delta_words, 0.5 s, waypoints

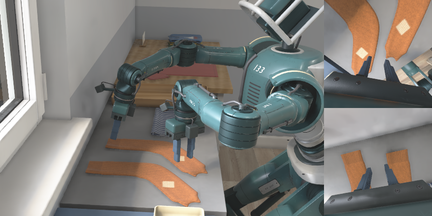R -140 622 1339, -23 97 1, 4 0 100, 36. L 81 623 1191, -1 100 0, 85 0 52, 36. Base. Camera 1461, 1 37 93, 100 -3 0

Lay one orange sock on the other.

R right 0 L right 0 B501564499
